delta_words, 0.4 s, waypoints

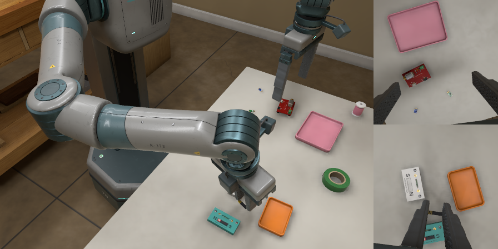R 131 616 388, 20 97 16, 61 0 -79, 24. L 286 529 700, 0 100 0, -68 0 -73, 128. Camera 665, 0 70 72, 100 0 0

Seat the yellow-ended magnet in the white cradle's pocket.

R left 5 away 30 ccw 41 close 9 L up 1 tipaway 0
